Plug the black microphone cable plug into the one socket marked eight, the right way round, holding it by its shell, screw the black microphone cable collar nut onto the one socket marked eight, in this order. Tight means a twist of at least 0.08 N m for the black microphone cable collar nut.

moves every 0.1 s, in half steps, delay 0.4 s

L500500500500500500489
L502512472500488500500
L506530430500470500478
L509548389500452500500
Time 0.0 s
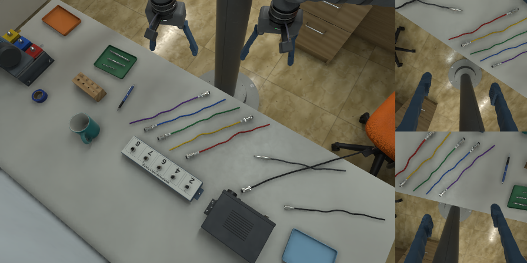C570 R472664380500600500402500518124e396608413 L543659365500600500402500518124e626603367

L511560363498440502467
L512566351498432502500
L513572345498426502489
L513576345498422502500
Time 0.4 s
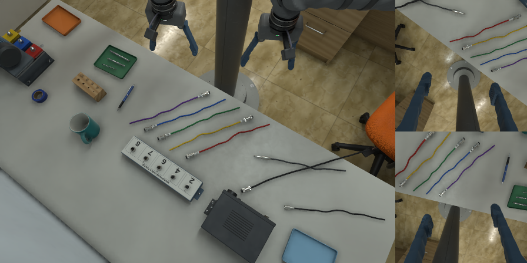C570 R472664380500600500402500518124e396608413 L543661359500600500400500509120e626604367

L512578347496418501489
L514580351496414501500
L512582359496412501489e448562476
L512582367496412501500
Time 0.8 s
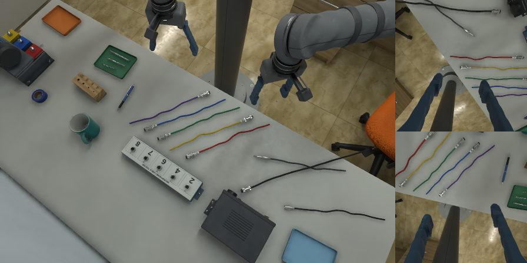C570 R472664380500600500402500518124e396608413 L545672336499600501404499472080e624610365

L509582379496412501489
L509580389498412502500
L506578401497412503489
L506574413497414503500
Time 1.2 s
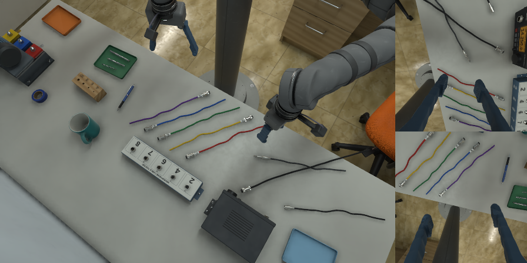C570 R472664380500600500402500518124e396608413 L546684313499600500427499432058e617618361

L505572425495416503496
L504568437496420501500
L502564447498424502500
L502560457498428502500
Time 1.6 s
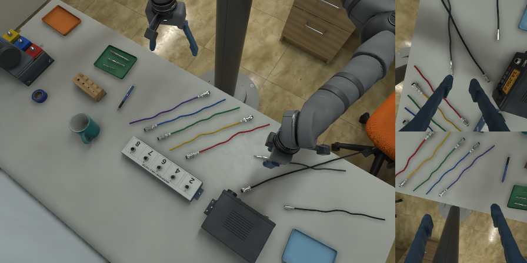C570 R472664380500600500402500518124e396608413 L548697295498600499466499406036e607627358

L501556467497432503500
L501544478498448502500
L501528488498468502500
L499512494
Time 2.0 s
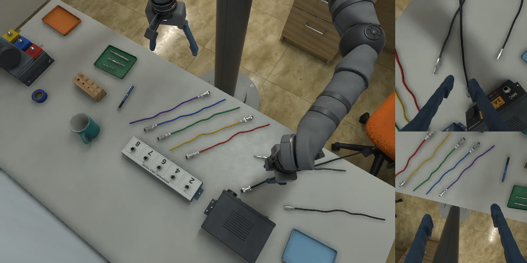C570 R472664380500600500402500518124e396608413 L549707285498600498509498400032e597635356

hold
hold
hold
L498526500
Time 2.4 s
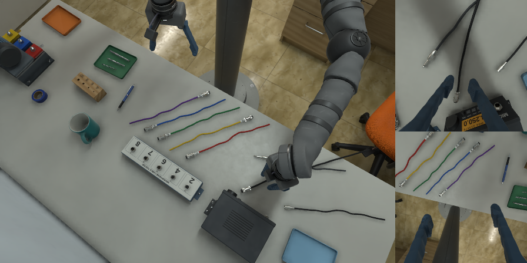C570 R472664380500600500402500518124e396608413 L549714282498600497535498406032e591639357

L498550502502500500497
L497566503
L497566503502498498494
L500556500
L498548500
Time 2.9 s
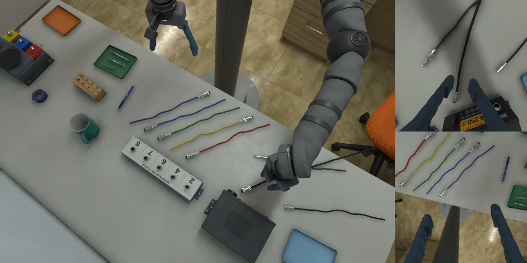C570 R472664380500600500402500518124e396608413 L549715282498600496537497407032e591640357

L500530498498500500500
hold
L500506500
L500506500500500500474
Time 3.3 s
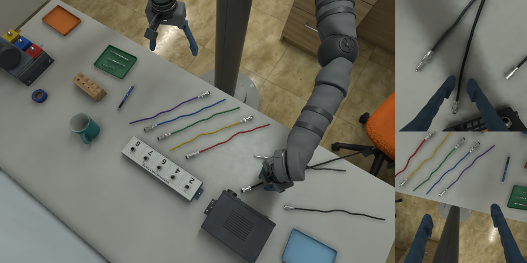C570 R472664380500600500402500518124e396608413 L548725282498600498537499407026e586645357

hold
hold
hold
hold
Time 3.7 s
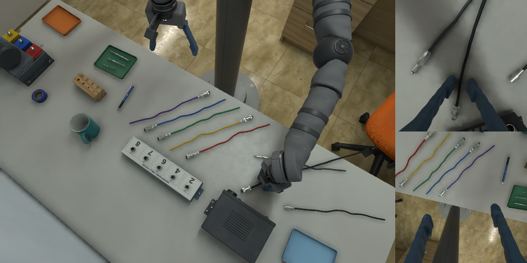C570 R472664380500600500402500518124e396608413 L548728282498600497537498407026e585646358

hold
hold
hold
hold
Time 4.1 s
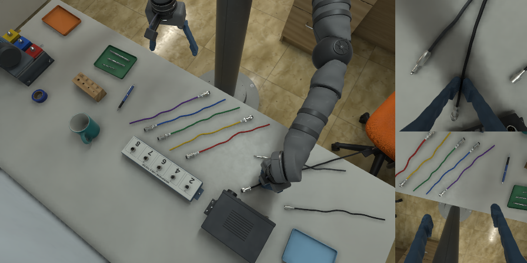C570 R472664380500600500402500518124e396608413 L548728282498600498537498407004e584647358

L500478498
L500450498
L496416499
L493392503e531450491
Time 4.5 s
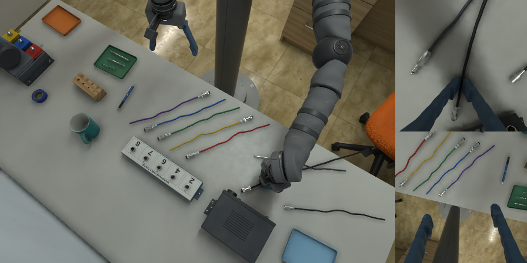C570 R472664380500600500402500518124e396608413 L548728282498600497537498407004e584647358

L491376504
L490366506
L495360511
L496356516
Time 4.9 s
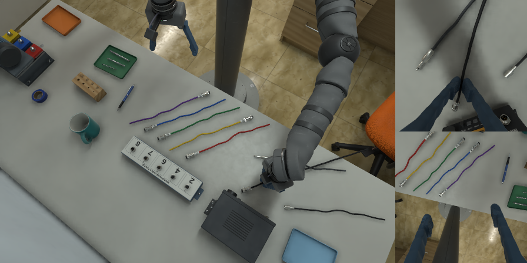C570 R472664380500600500402500518124e396608413 L548720282498600497537497407004e587644357

L499352520502500498500
L503348523
L504346528504500499500
L506344528504500499500
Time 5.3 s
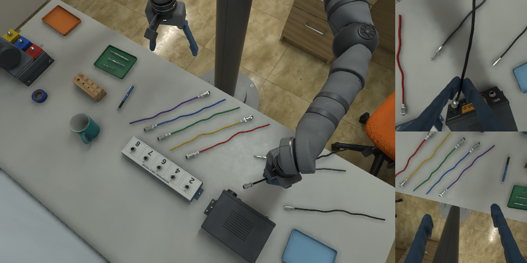C570 R472664380500600500402500518124e396608413 L547699283498600496537497407004e592634356

L505344530504500499500
L505344530e493410513
L505344530502500498500
L505344530502500498500
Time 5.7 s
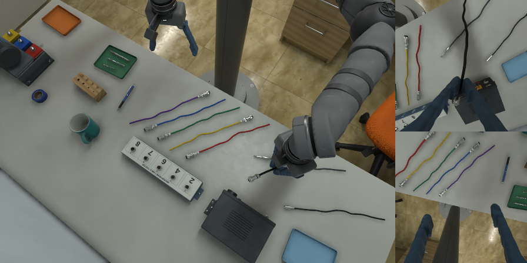C570 R472664380500600500402500518124e396608413 L547676286499600497537498407004e596620356

L506344528502500498500
L504352528502500498500
L504392519502500498500
L501438513
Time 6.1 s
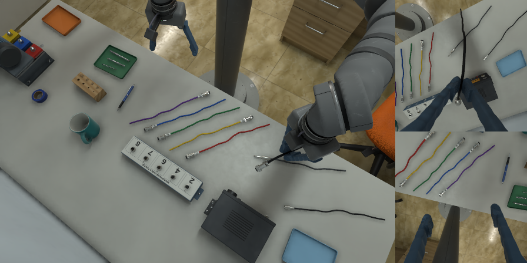C570 R472664380500600500402500518124e396608413 L548651291499600498537499407004e596605358

hold
hold
hold
hold
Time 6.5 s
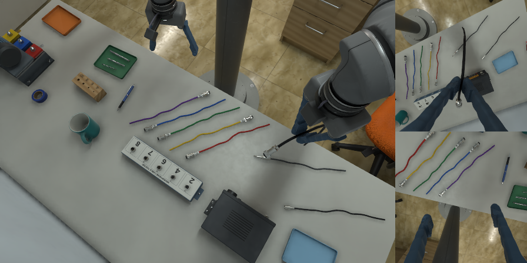C570 R472664380500600500402500518124e396608413 L549631295499600499537500407004e592591362

hold
hold
hold
hold
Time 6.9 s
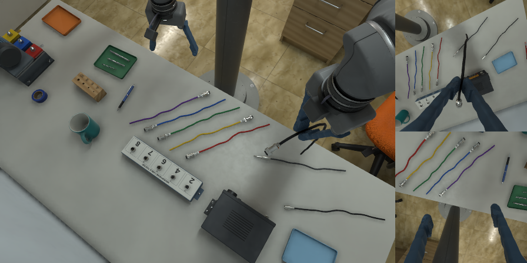C570 R472664380500600500402500518124e396608413 L549628295500600500537500407004e591589363

hold
hold
hold
hold
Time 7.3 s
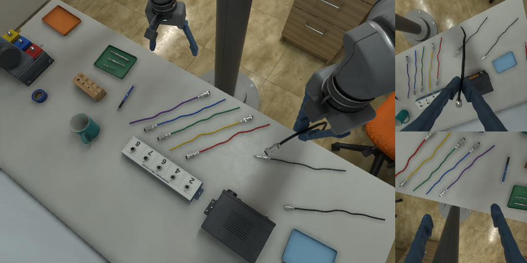C570 R472664380500600500402500518124e396608413 L549628295500600500537500407004e591589363

hold
hold
hold
hold
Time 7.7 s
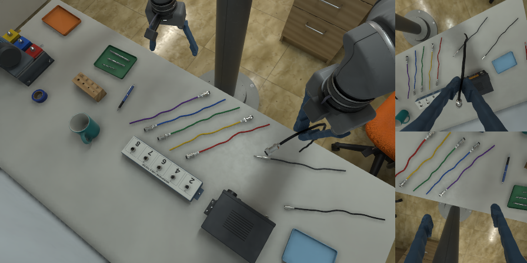C570 R472664380500600500402500518124e396608413 L549628295500600500537500407004e591589363

hold
hold
hold
hold
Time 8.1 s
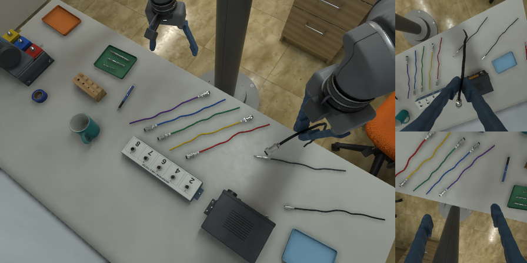C570 R472664380500600500402500518124e396608413 L549628295500600500537500407004e591589363

hold
hold
hold
hold
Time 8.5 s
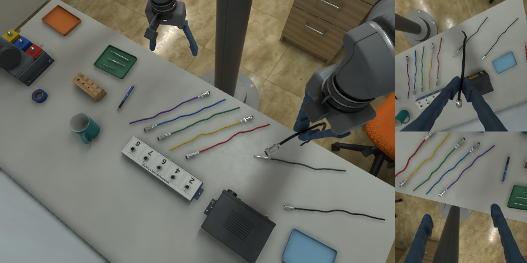C570 R472664380500600500402500518124e396608413 L549628295500600500537500407004e591589363

hold
hold
hold
hold
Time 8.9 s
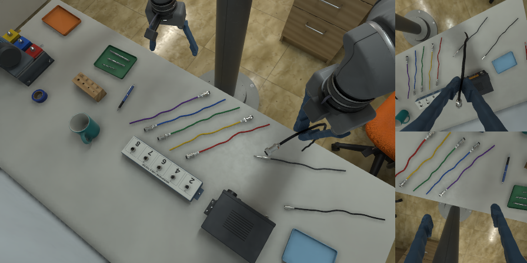C570 R472664380500600500402500518124e396608413 L549628295500600500537500407004e591589363

hold
hold
hold
hold
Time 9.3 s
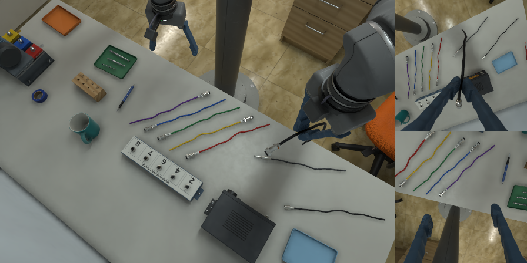C570 R472664380500600500402500518124e396608413 L549628295500600500537500407004e591589363

hold
R500500500500500500469 L485500505500486500500
R500500500500500500460 L471502512500470500500
R500500500500500500460 L458502515500456500500
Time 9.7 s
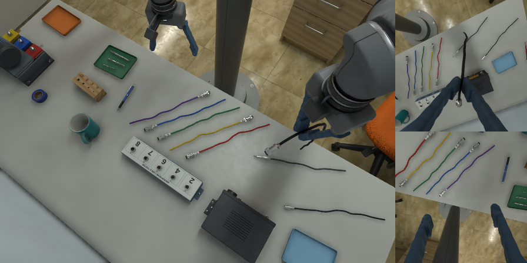C570 R472664380500600500402500518124e396608413 L549628295500600500537500407004e591589363

R500500500500500500460 L455502518500446500500
R500500500500500500460 L455502518500438500500
R500500500500500500460 L453502518500432500500
R500500500500500500460 L453502518500426500500
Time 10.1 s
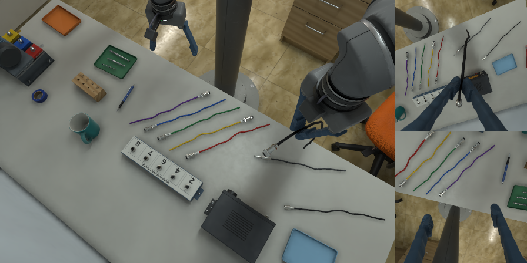C570 R472664380500600500402500518115e396608413 L546628296500600500545500411004e590589363

R500500500500500500460 L453502518500422500500e475516494
R500500500500500500473 L453502518500418500500e475516494
L453504518500414500500e474508498
L453504518500410500500
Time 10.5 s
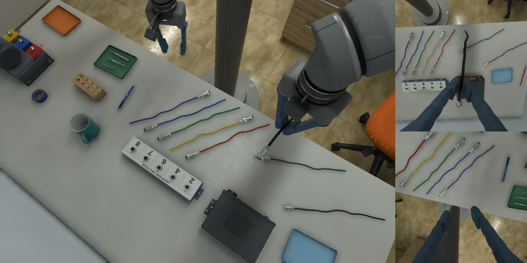C570 R472664380500600500402500518036e396608413 L539628299500600500572500431004e587590362

L453502518500406500500
L450502519500404500500
L450502519500402500500e469502501
L448502519500402500500e469502503
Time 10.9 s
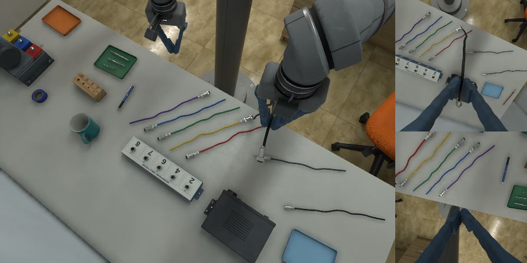C570 R472664380500600500402500518000e396608413 L532629302500600500595500470004e583592361

L446502520502402502500e466498505
L444502522503402503500
L442504522507402506500
L439504525513404515500
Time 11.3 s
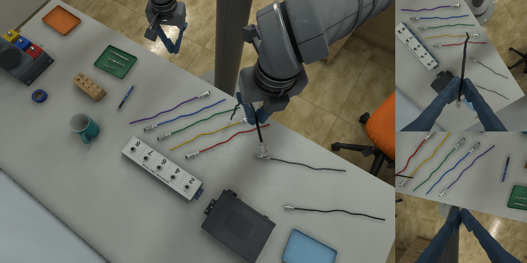C570 R472664380500600500402500518000e396608413 L524629305500600500598500522004e579592361

L433504526519412525500
L423504530524428540500
L413504531524448555500
L406502534526470567500
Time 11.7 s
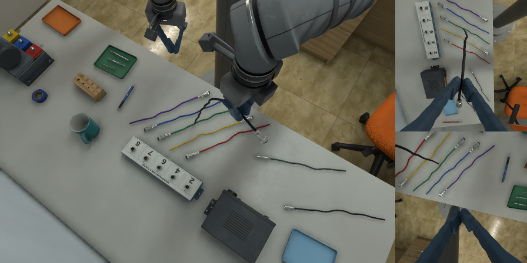C570 R472664380500600500402500518000e396608413 L515630308498600502573500569004e573593362

L406498534524488575500
L408494534523498577500
L410494533521504577500
L415494532523504571500
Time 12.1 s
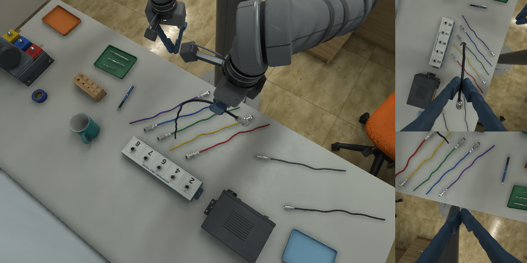C570 R472664380500600500402500518000e396608413 L502631313475596509542503591004e574601359

L417494532522504567500e477634509
L419496531520502556500e464618514
L424496528516500547500
L447498519511500531500
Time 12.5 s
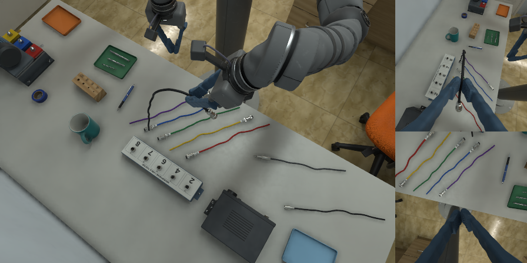C570 R472664380500600500402500518000e396608413 L488630319439577519539507592004e578621356

hold
hold
L495500503
hold
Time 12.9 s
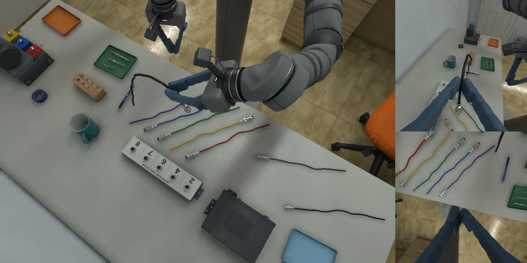C570 R472664380500600500402500518000e396608413 L475630324420554527537509592004e574640357

hold
L500500500
hold
hold
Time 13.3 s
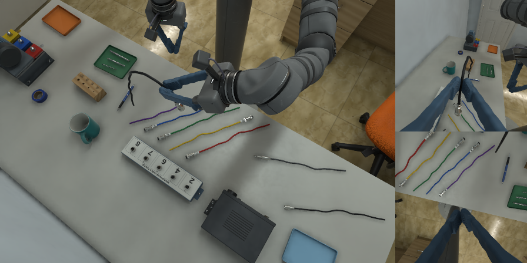C570 R472664380500600500402500518000e396608413 L473630324418549528537509592004e572644358

hold
hold
hold
hold
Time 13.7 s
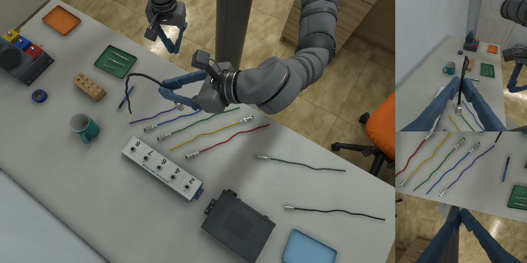C570 R472664380500600500402500518000e396608413 L472630325418549528537509592004e572644358

hold
hold
hold
hold
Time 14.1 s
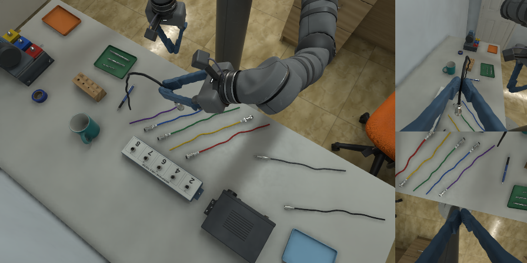C570 R472664380500600500402500518000e396608413 L473630325418549528537509592004e572644358

hold
hold
hold
hold
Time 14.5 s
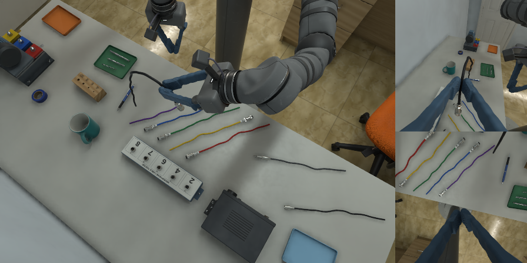C570 R472664380500600500402500518000e396608413 L473630325418549528537509592004e572644358

hold
hold
hold
hold
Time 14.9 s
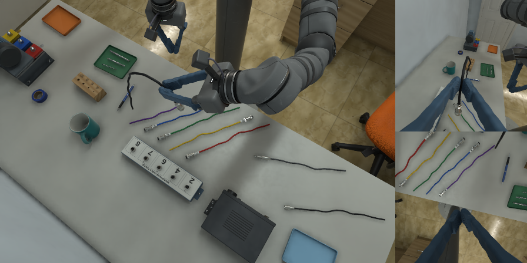C570 R472664380500600500402500518000e396608413 L473630325418549528537509592004e572644358

hold
hold
hold
hold
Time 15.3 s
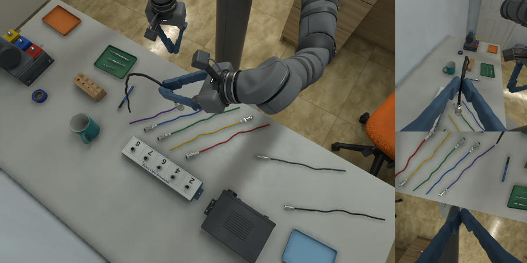C570 R472664380500600500402500518000e396608413 L473630325418549528537509592004e572644358

hold
hold
hold
hold
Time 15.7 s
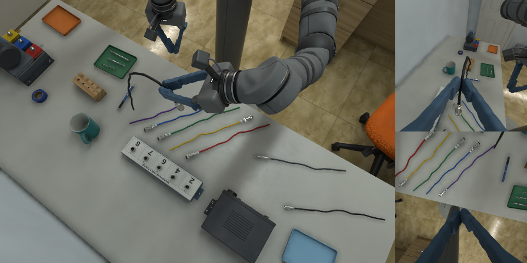C570 R472664380500600500402500518000e396608413 L473630325418549528537509592004e572644358

hold
hold
hold
hold
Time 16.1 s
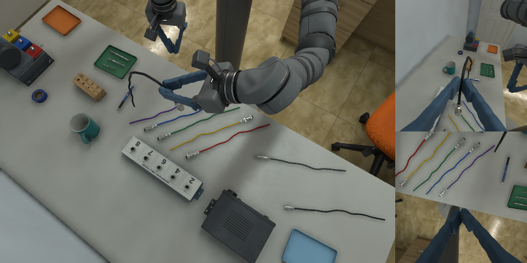C570 R472664380500600500402500518000e396608413 L473630325418549528537509592004e572644358

hold
hold
hold
hold
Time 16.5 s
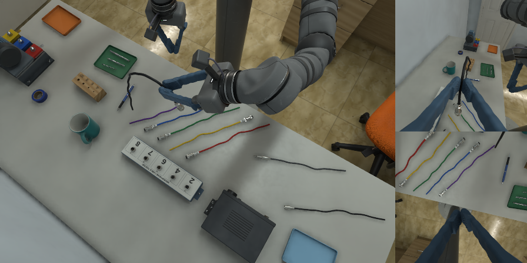C570 R472664380500600500402500518000e396608413 L473630325418549528537509592004e572644358

hold
R502500500500502498500
R507500504501504496500
R513500505504506493500e498502502
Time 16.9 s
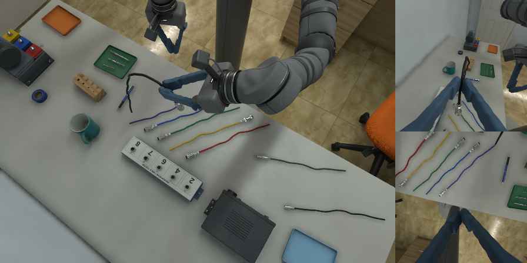C570 R472664380500600500402500518000e396608413 L473630325418549528537509592004e572644358

R523500509507508489500e498502502
R530500511508514483500e497502503
R540498515511518480500e495504503
R547494517514522474500e495506505
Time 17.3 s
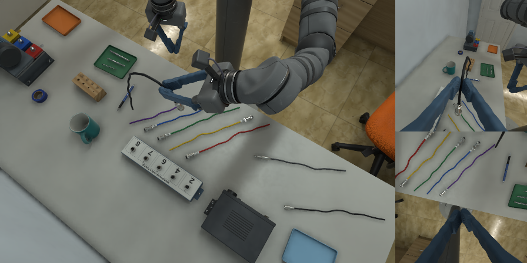C570 R473664380501600500402501519000e396608413 L473630325418549528537509592004e572644358

R557490519519526470500e495508505
R565484521522532466500e492510506
R573476523527538461500e492512508
R581464521530542458500e490514510
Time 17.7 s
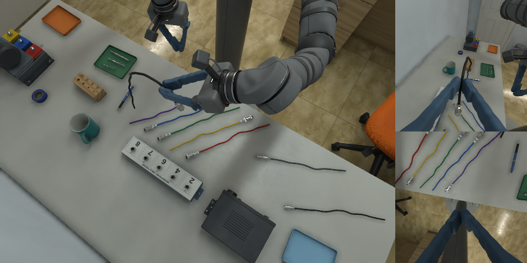C570 R478664382510599505404508527000e395609413 L473630325418549528537509592004e572644358

R588452520537548453500e490514510
R593440515544554451500e490514510
R596424510551558448500e489516512
R597408500558564445500e487518513
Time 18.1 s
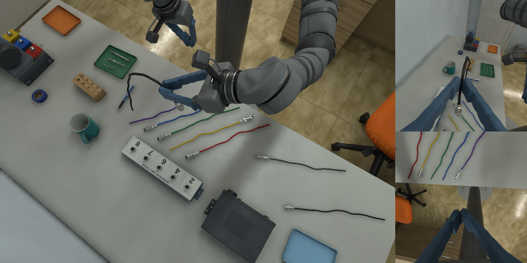C570 R488661386529595513413521545000e395610414 L473630325418549528537509592004e572644358

R593392488566568443500e487518513
R586378473575572441500e486520515
R574364453586574440500e486520515
R559354431594574437500e486522515
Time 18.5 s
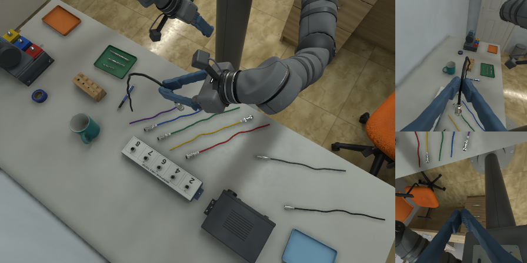C570 R503652388557579521437526573000e394611415 L473630325418549528537509592004e572644358

R539346408603576435500e486522517
R520344388610574433500e486524515
R499344370619572429500e488524516
R477350359626568426500e489524514
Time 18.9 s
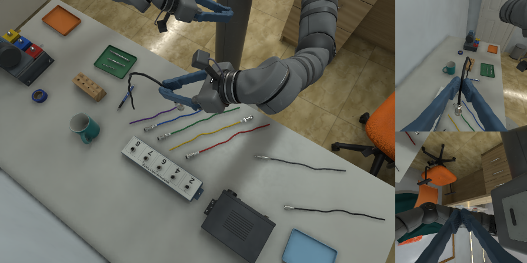C570 R516633384585549519476504597000e392614417 L473630325418549528537509592004e572644358

R461360358630562425500
R454376370628556425500
R450394386624548424500
R446420397622544425500
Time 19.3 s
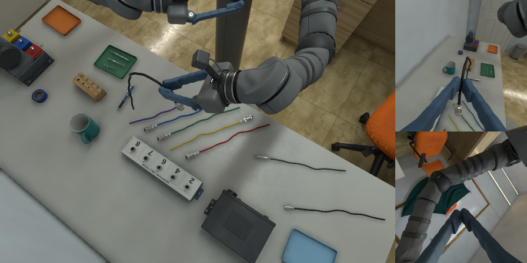C570 R520608367600509498506450586000e390616419 L473630325418549528537509592004e572644358

R440446404622540425500
R436474413619538427500e496498507
R433500423617536428500
R431522435613536429500
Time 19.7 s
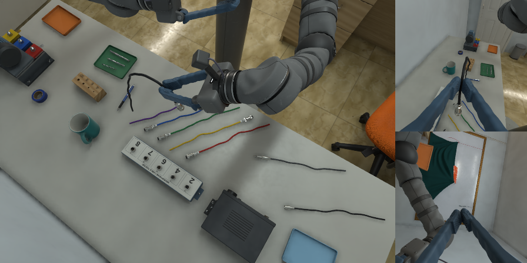C570 R513588347592482465494406533000e389617420 L473630325418549528537509592004e572644358

R432542449608536432500
R434558464603538435500
R439572478598538440500
R443580491591538445500
